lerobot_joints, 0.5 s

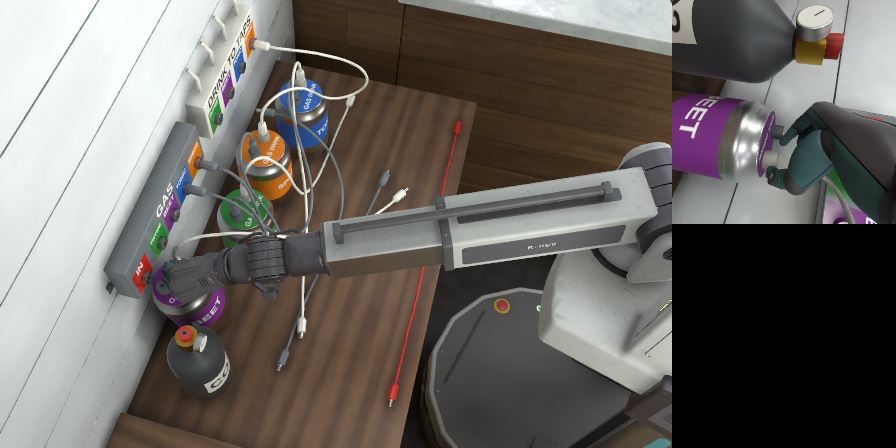R joints -36 80 172 -23 -21 -39, 743 446 964, 76 -22 -61, 28 96 0, 18, tips 15 18 122, 16 67 122, 6 35 82, -8 30 74, -18 31 66. Torso joints 709. Base. Camera 193 771 2155, 26 -42 -87, -85 -53 0
{"j1.pos": -36.3, "j2.pos": 80.1, "j3.pos": 172.1, "j4.pos": -23.1, "j5.pos": -20.7, "j6.pos": -38.9, "grip.pos": 19, "thumb_x.pos": 15.4, "thumb_y.pos": 17.8, "thumb_z.pos": 122.0, "index_x.pos": 15.7, "index_y.pos": 66.9, "index_z.pos": 122.1, "middle_x.pos": 6.5, "middle_y.pos": 34.5, "middle_z.pos": 82.0, "ring_x.pos": -8.5, "ring_y.pos": 30.4, "ring_z.pos": 74.1, "little_x.pos": -17.9, "little_y.pos": 31.1, "little_z.pos": 66.0, "t1.pos": 708.6, "forward.pos": 0.0, "left.pos": 0.0, "turn_left.pos": 0.0}

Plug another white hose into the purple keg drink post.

{"j1.pos": -36.2, "j2.pos": 79.8, "j3.pos": 174.4, "j4.pos": -23.0, "j5.pos": -20.5, "j6.pos": -38.9, "grip.pos": 69, "thumb_x.pos": 15.1, "thumb_y.pos": -5.7, "thumb_z.pos": 121.9, "index_x.pos": 17.3, "index_y.pos": 112.8, "index_z.pos": 113.8, "middle_x.pos": 6.6, "middle_y.pos": 36.3, "middle_z.pos": 87.2, "ring_x.pos": -8.5, "ring_y.pos": 31.7, "ring_z.pos": 78.1, "little_x.pos": -18.1, "little_y.pos": 32.8, "little_z.pos": 71.0, "t1.pos": 708.4, "forward.pos": -0.1, "left.pos": -0.1, "turn_left.pos": 0.0}
